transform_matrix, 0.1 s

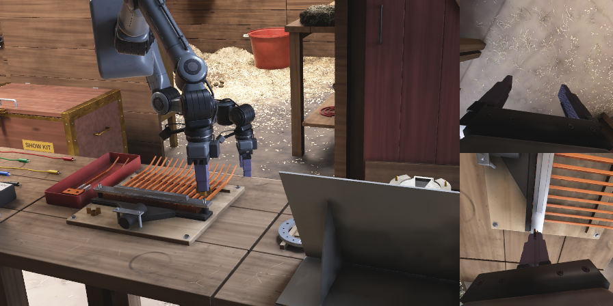R 199 -763 949, 0 1 -100, 24 97 0, 3. L 385 -72 699, 0 0 -100, 0 100 0, 94. Base. Camera 143 -2182 1561, 8 93 -35, 99 -11 -6
right matrix: -0.972 0.236 0.000 0.199 0.236 0.972 0.005 -0.763 0.001 0.005 -1.000 0.949; gripper: 0.003
left matrix: -1.000 0.001 0.000 0.385 0.001 1.000 0.000 -0.072 0.000 0.000 -1.000 0.699; gripper: 0.094
base: 0.000 0.000 0.000

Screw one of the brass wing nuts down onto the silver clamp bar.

right matrix: -0.972 0.235 0.001 0.199 0.235 0.972 0.002 -0.764 -0.001 0.002 -1.000 0.939; gripper: 0.000
